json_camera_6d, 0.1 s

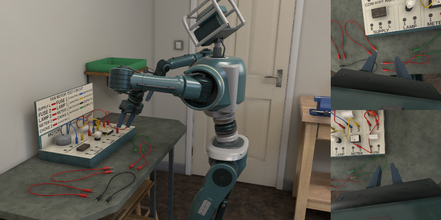R -99 -66 1995, -43 85 31, 17 -26 95, 25. L -193 69 1626, -40 87 28, 59 1 81, 50. Base. Camera 701, 1 -96 -27
{"right": {"position": [-0.099, -0.066, 1.995], "rotation": [-0.887, -0.461, 0.029, 0.169, -0.265, 0.949], "gripper": 0.025}, "left": {"position": [-0.193, 0.069, 1.626], "rotation": [-0.702, -0.491, 0.515, 0.589, 0.007, 0.808], "gripper": 0.050}, "base": [0.000, 0.000, 0.000]}

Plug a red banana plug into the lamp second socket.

{"right": {"position": [-0.099, -0.066, 1.995], "rotation": [-0.887, -0.461, 0.029, 0.169, -0.265, 0.949], "gripper": 0.025}, "left": {"position": [-0.167, 0.103, 1.623], "rotation": [-0.572, -0.363, 0.736, 0.721, 0.206, 0.662], "gripper": 0.050}, "base": [0.000, 0.000, 0.000]}
